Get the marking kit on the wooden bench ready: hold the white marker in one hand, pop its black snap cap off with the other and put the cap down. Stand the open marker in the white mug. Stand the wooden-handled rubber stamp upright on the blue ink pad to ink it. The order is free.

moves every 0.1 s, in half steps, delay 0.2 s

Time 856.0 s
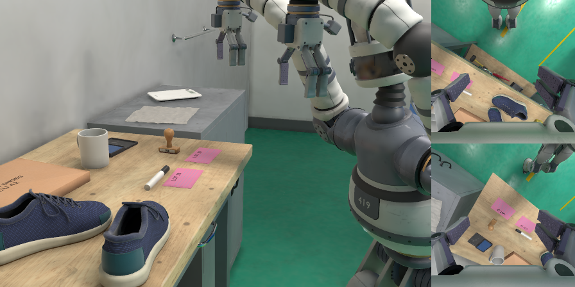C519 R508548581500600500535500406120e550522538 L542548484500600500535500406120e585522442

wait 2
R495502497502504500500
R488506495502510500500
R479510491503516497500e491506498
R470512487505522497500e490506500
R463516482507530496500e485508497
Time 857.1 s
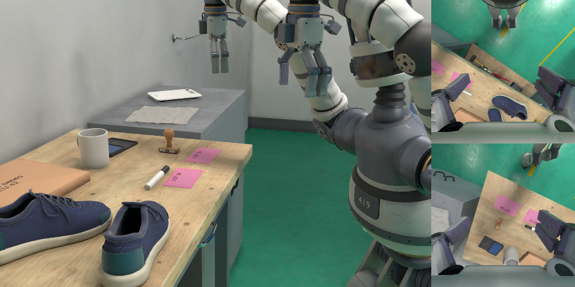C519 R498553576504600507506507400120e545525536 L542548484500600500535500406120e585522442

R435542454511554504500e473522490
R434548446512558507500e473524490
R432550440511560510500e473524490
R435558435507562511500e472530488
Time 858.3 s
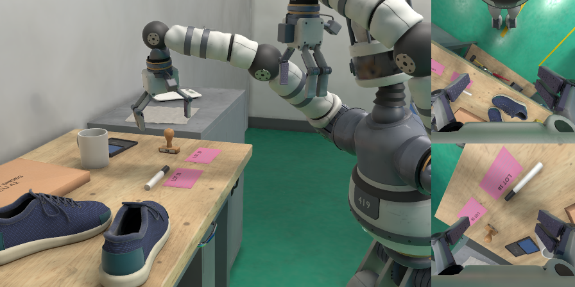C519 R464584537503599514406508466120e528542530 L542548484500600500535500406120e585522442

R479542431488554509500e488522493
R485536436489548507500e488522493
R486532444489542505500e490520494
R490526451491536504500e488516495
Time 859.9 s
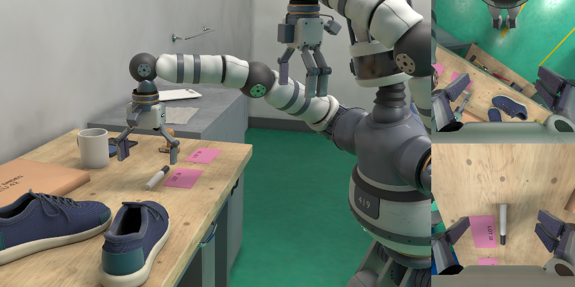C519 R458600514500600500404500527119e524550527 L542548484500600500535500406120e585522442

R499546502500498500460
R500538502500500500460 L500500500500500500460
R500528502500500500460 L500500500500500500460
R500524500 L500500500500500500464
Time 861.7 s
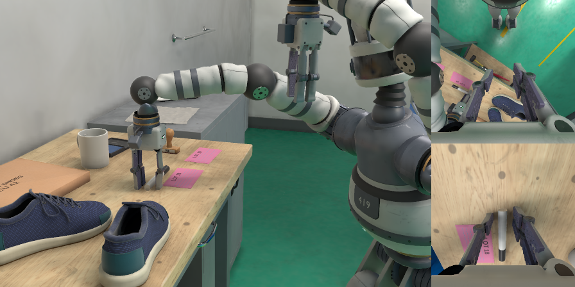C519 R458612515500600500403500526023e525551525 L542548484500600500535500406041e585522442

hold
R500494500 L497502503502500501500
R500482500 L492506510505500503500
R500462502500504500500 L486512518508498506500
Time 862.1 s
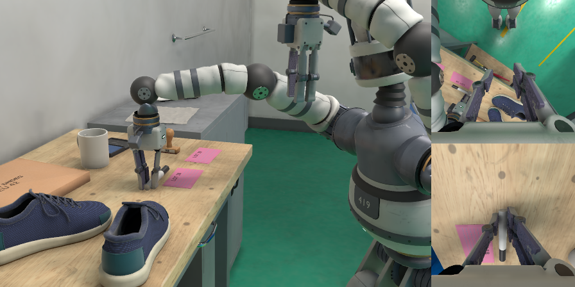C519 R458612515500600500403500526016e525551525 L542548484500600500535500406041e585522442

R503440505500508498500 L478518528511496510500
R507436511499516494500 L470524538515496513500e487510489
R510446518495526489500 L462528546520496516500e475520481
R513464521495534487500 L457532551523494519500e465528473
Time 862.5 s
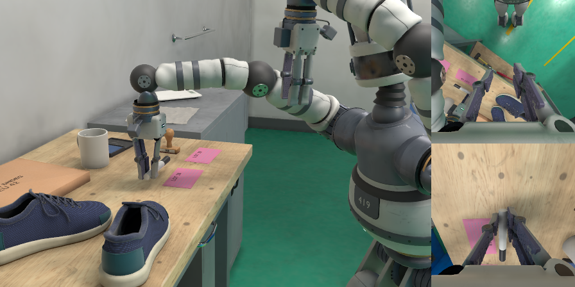C519 R459602516501600499405501531016e524549528 L538551489494600507536509407041e584522441

R514476525494538485500 L455532554525494519500e467526475
R514482523494538485500 L456532556526494521500e468528477
R514488523492536485500 L456534556526494521500e473526480
R514488523493536487500 L453534554526494521500e477524481
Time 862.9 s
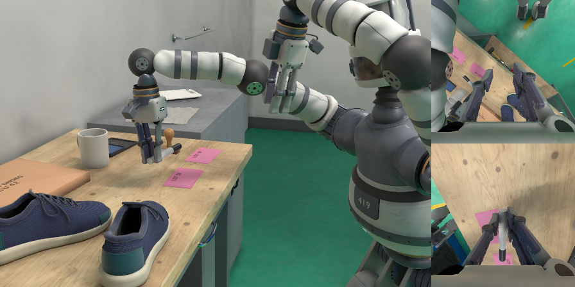C519 R461596520509599494416511553016e522550533 L530558500481596522538527411041e578528437

R514484523495536487500 L455532554526494521500
R513484521495536487500 L457532553526494521500
R513488521495536487500 L455534554526494521500
R513486521495536487500 L455532554526496521500
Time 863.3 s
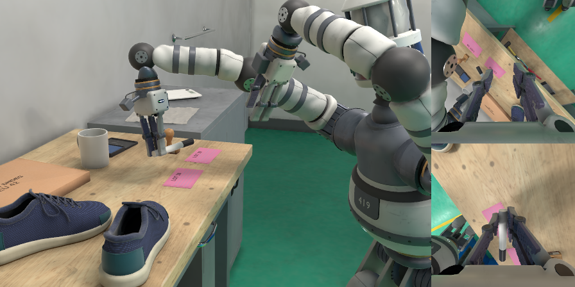C519 R464593525516598486433521571016e521549538 L521564511468588536536546419041e574531435

R513484521495536487500 L456532556526496521500e482516500
R514484523495536487500 L455532554526494521500e481516507
R514484523493536487500 L453532554526494521500e482512512
R514486523495536487500 L458532549523494519500e486508518
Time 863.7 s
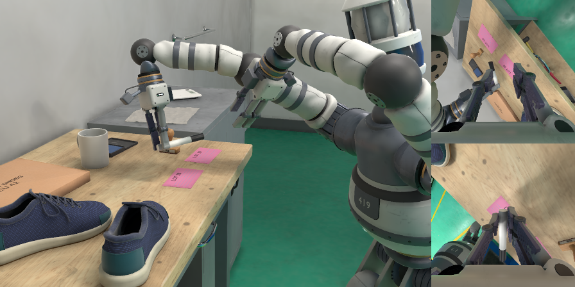C519 R466590529520596478455529584016e522546542 L512571521455576548532563429041e570534435

R511484522495534487500 L465526543520496516500
R510490518495528489500 L473522533515496513500
R508490515496522493500 L481514523511498510500
R506492509499514494500 L489508515506498507500
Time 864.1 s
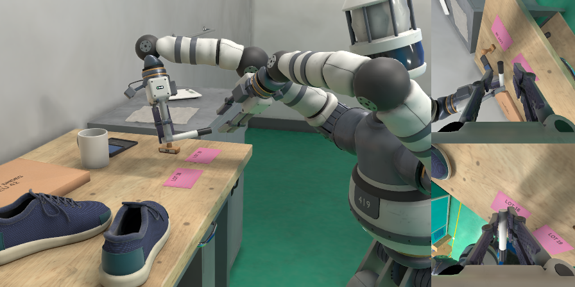C519 R469587533522593469478535591016e523543545 L505576530446564556527575440041e568535439

hold
hold
hold
R500500500
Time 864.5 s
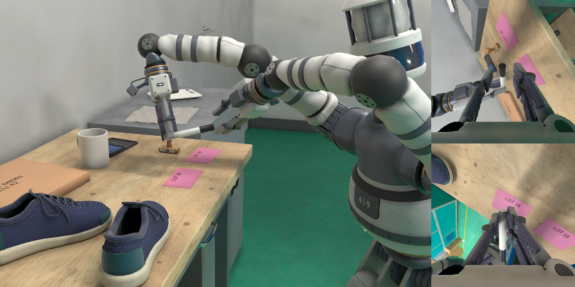C519 R469587534522592467485536592016e524542546 L503577532444561557525577442041e568535441

L499500502
L491506506
L482514510502502500500
L477522516
L476522520
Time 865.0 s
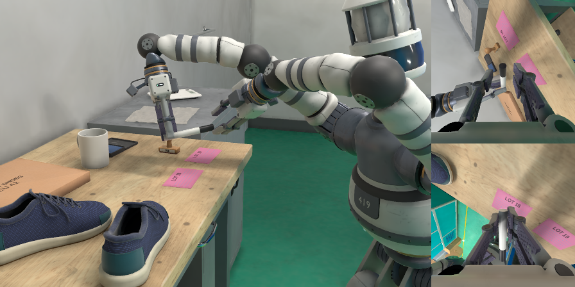C519 R469586534522592467485536592016e523542546 L502579533444560557525578442041e567536442

L478522522
L482518519
hold
L497504503
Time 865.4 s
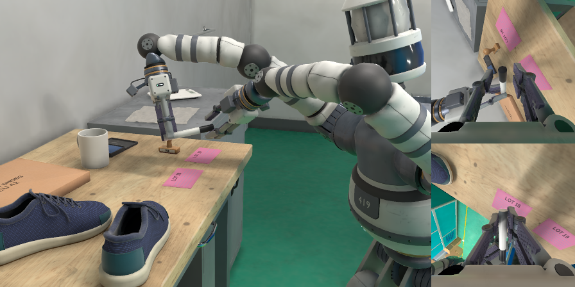C519 R469586534522592467484536592016e523542546 L497583537445560558525578442041e563539446

hold
L500500500
hold
L500500500500500500460
L500500500
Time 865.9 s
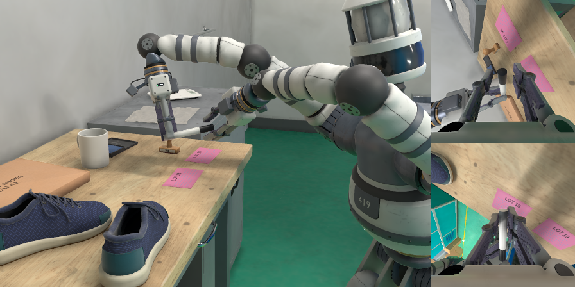C519 R469587534522592467484536592016e523542546 L497583537445560558525578442041e563540447

hold
hold
hold
hold
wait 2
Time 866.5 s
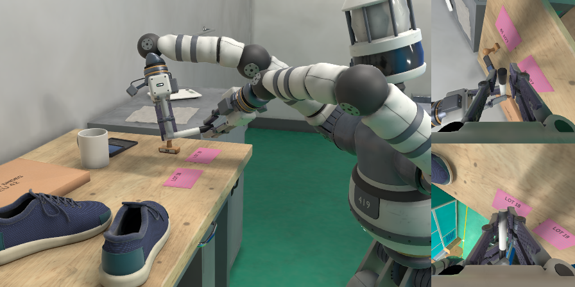C519 R469587534522592467485536592016e524542546 L497583537445560558525578442017e563540447

L502500500
R498500500 L506498501
R496500499 L511498504
R494502499 L520498506e508492498
R487502499 L533496509
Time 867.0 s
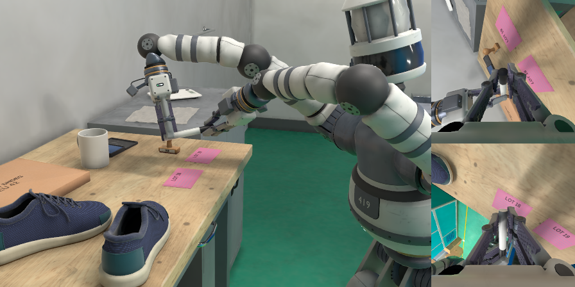C519 R470586534522592467485536592016e523542546 L497583537444560557525578442017e563539447

R485502497 L541492509
R477498497499500504500 L535494502501500496500
R463500499498500511500 L529500493505496488500
R450494506496500519500 L516508480512490481500
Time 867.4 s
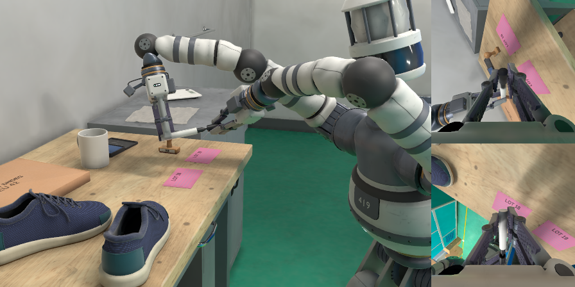C519 R467587534521592468484536592016e520547548 L504582539445560558525578443017e567535447

R445486511496500528500 L496514466519486475500
R445478517494498534500 L481518457522484470500
R445476517495498538500 L477518454523482468500
R447478519495498538500 L477518454521482468500e478542452
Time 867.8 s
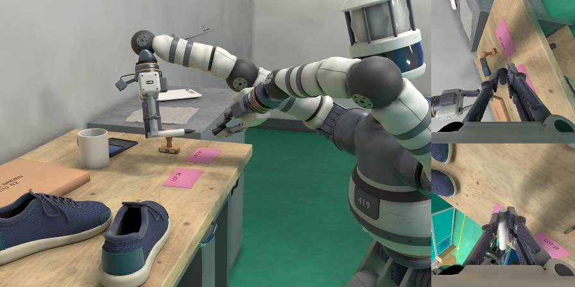C519 R457584536506594465477535591016e517552553 L504584533449562560542578454017e566537440

R449478518497500538500 L477518456521482468500e479546454
R448476516497500538500 L477518456521482468500
R446476517497500538500 L476518459524482470500
R449476518497498540500 L478516458522482470500
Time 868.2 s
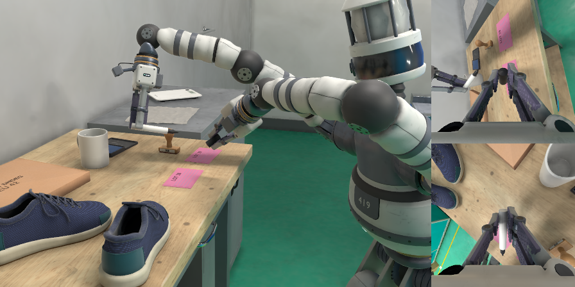C519 R446580539483591462468531589016e521545554 L499588524456563564564572472017e562546431

R449478518497498538500 L478518458521482468500
R451476518497500538500 L478516458521482468500
R450476516495500538500 L478518458524482470500
R451476518495498540500 L478516458524482470500
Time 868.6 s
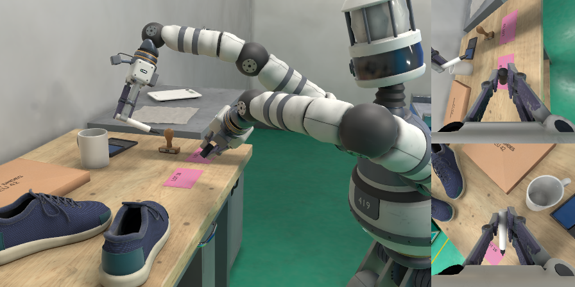C519 R436576543462583460460524588016e524541555 L495591516461562568580559491017e560554424

R451478518497498538500 L478516458524482470500
R449478518497498538500 L476516459521484468500e494546477
R449476518495500538500 L475516457521482468500e493548479
R449476518495500538500 L477518456521482468500e499544478
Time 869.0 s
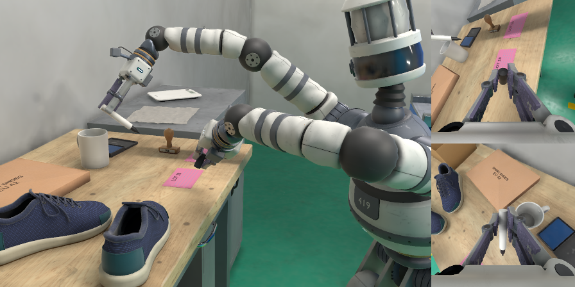C519 R427571546443570457453516587016e525539558 L490595507466559573591541510017e559562418

R449478518495500538500 L477520456524482470500e499538480
R448476516497498538500 L475518457524484470500e500536484
R453478517496498536500 L475516457522484470500e499534488
R461480516497500530500 L481514463517486475500
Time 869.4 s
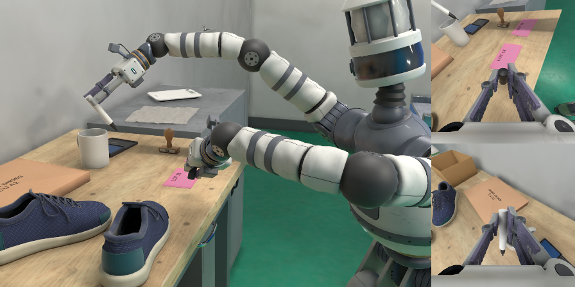C519 R416566549428552454450506586016e524541563 L486598498469554578595517526017e559570414

R472486513497500521500 L485510473512488483500
R483492506499500513500 L490508484508494490500
R490496502499500506500 L494504491503496495500
R496498501499500504500 L499502496501498498500
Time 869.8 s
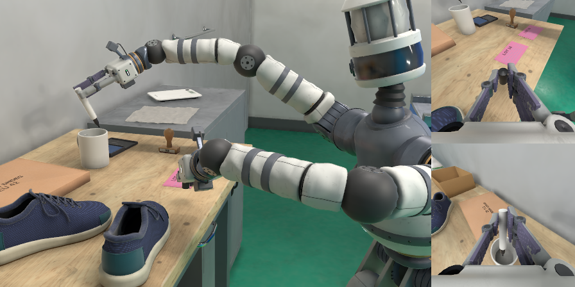C519 R410563552421539453449500586016e522545567 L483600493470550581594502534017e559574413

hold
R500500500
hold
hold
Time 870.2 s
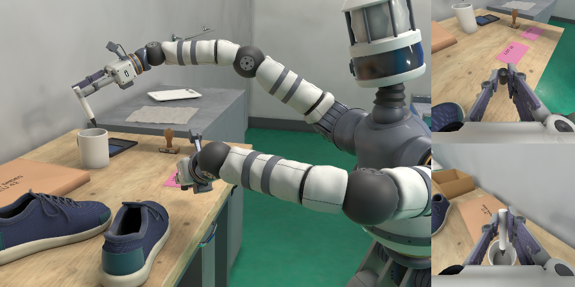C519 R410563552420537453449499586016e522545567 L482601492470550581594500535017e559575413

R502512501 L500506500
R504530501 L500512500
R507554502 L500518500
R509572504500500498500 L500518500
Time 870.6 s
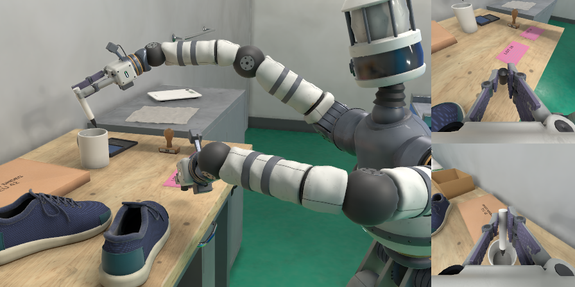C519 R410566552420537453449499586016e523545568 L482602492470550581594500535017e559575413

R512582505 L500520500
R512580505 L500520500
R509568504e498510517 L500520500
R505550503501500498500e496510509 L500518500
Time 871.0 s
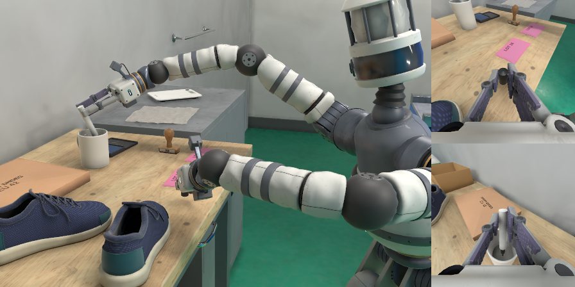C519 R412580553420537453449500586016e524545573 L482606492470550581594500535017e559577412

R502536501e495510505 L500518500
R502528501e494510508 L500516500
R500518502
R500502500
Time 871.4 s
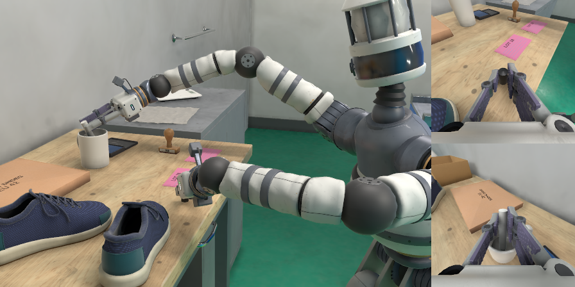C519 R413589553421539453449500586016e523548575 L482609492470550581594500535017e559579412

L500502500
hold
hold
R500500500500500500517 L500502500500500500533
hold
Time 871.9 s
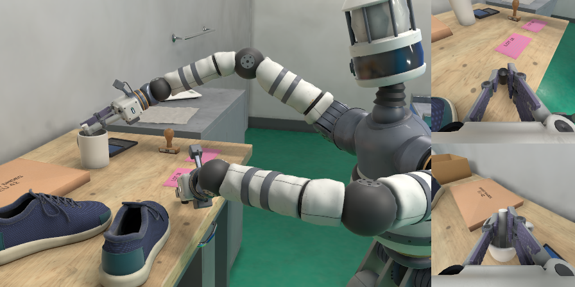C519 R413590553421538453449500586016e523548575 L482609492469550581594500535017e559579412

hold
hold
hold
hold
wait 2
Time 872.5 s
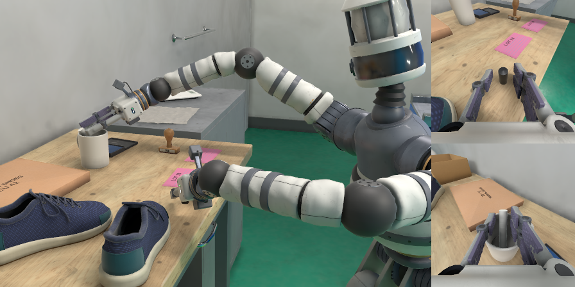C519 R413590553421538453449500586033e523548575 L482610492470550581594500535050e559579412

R502494500 L501494496
R506480501 L503484487
R517462504 L508466475
R533446509 L513448462
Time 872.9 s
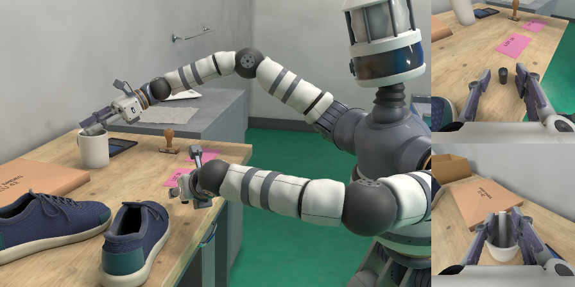C519 R413588553421538453449500586033e524546575 L483608491469550581594500535050e559578411

R552452520503502495500 L518438455e524476472
R572476534505504488500 L518438455
R584506544510506483500e551432455 L517448461
R593516552512506481500e538436402 L511458471
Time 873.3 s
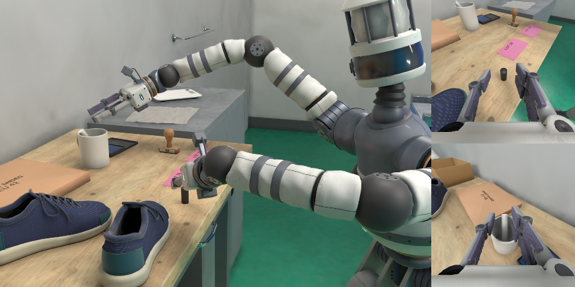C519 R423580557421541455450500587033e533536577 L486597483469550581594501535050e564574406

R596512559512508481500e527450382 L507474478
R601512560512508481500e524468402 L503484487
R602516564514508480500e520480421 L503490495
R603518560513506478500e514490431
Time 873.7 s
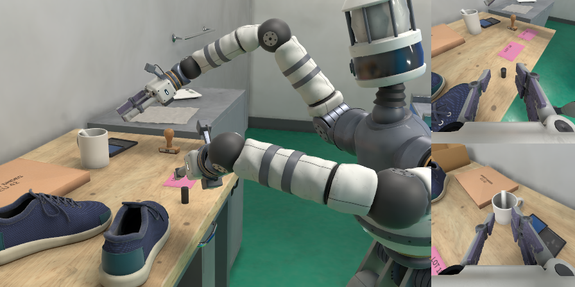C519 R442583568425554462455499589033e540526559 L487591478470550581594500535050e566571404

R600520558513506478500e504500437
R591518552512506481500e495508446
R577516545510506483500e490514457
R555512530507504488500e487514470
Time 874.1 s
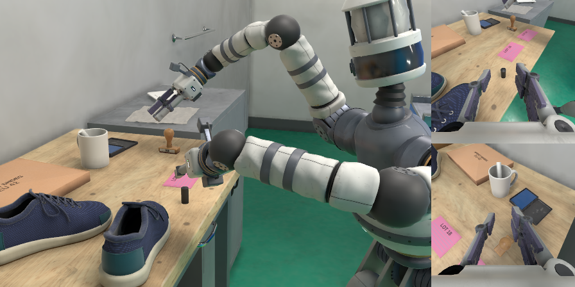C519 R462586580430566471459497591033e542524547 L488590478470550581594500535050e566571404

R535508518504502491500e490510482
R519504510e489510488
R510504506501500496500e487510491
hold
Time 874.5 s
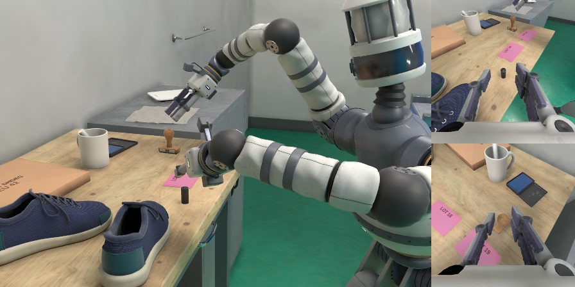C519 R470587584434570475461496592033e540526543 L488591478470550581594500535050e566571404

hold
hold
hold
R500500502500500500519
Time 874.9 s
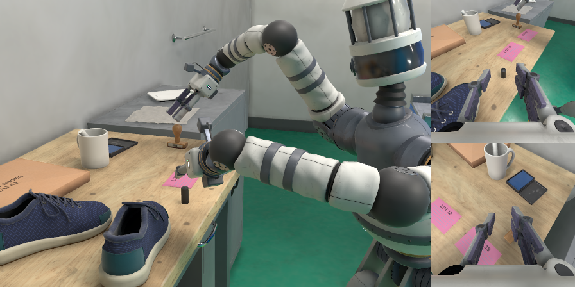C519 R470587585434571475461496592033e539527542 L488591478470550581594500535050e566571404

R503500505500504500500e498504492
R507500511499512502500e494510485
R510502516499520502500e490516474
R513500521497528505500e490518465
